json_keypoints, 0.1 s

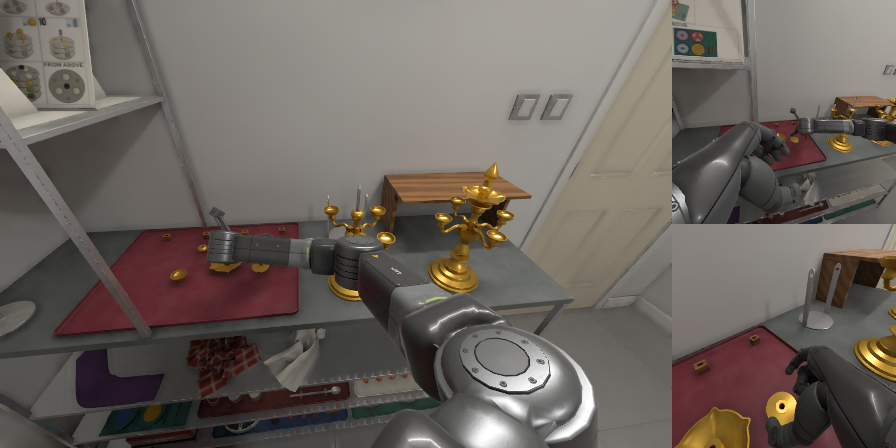R 647 -340 72, 57 -9 -82, -16 -99 0, 42, tips 15 7 118, 15 86 119, 6 43 75, -10 40 66, -22 39 60. L 438 124 365, -30 -63 -71, -78 59 -20, 40, tips 15 -20 124, 21 -74 125, 4 -74 125, -12 -75 122, -27 -77 109. Base. Head -47 33. Camera 64 -65 585, 56 -61 -56, -73 -68 2
{"right": {"points": [579.5, -329.0, 170.8, 652.5, -309.4, 72.5, 642.3, -371.0, 72.4], "thumb": [15.1, 7.2, 118.1], "index": [15.1, 85.9, 119.1], "middle": [6.3, 43.4, 74.5], "ring": [-10.0, 40.3, 66.3], "little": [-21.6, 39.1, 59.8]}, "left": {"points": [474.5, 200.4, 450.6, 415.1, 142.0, 359.2, 461.6, 106.8, 370.8], "thumb": [15.2, -19.7, 124.0], "index": [21.0, -74.3, 125.1], "middle": [4.1, -74.2, 125.0], "ring": [-12.4, -74.9, 121.6], "little": [-27.5, -76.7, 108.9]}, "base": [0.0, 0.0, 0.000], "head": [-0.819, 0.577]}

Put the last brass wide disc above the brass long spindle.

{"right": {"points": [579.7, -329.5, 170.9, 652.7, -309.8, 72.6, 642.2, -371.9, 72.5], "thumb": [14.9, 7.1, 117.8], "index": [15.2, 86.1, 119.1], "middle": [6.3, 43.3, 74.6], "ring": [-10.0, 40.5, 66.4], "little": [-21.3, 38.9, 60.4]}, "left": {"points": [474.5, 200.5, 450.4, 415.0, 142.1, 359.1, 461.6, 106.8, 370.7], "thumb": [15.3, -19.5, 124.1], "index": [21.0, -74.4, 125.1], "middle": [4.1, -74.3, 125.1], "ring": [-12.4, -74.6, 121.6], "little": [-27.4, -77.3, 108.9]}}
